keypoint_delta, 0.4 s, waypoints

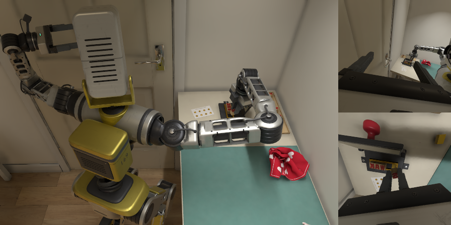R 282 892 867, -9 99 9, 35 11 -93, 17. L -379 530 916, 93 7 36, 35 12 -93, 110. Base. Camera 974, -2 72 69, 100 2 0

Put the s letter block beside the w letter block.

R495509522508504466483496495 L499500500 B500500500
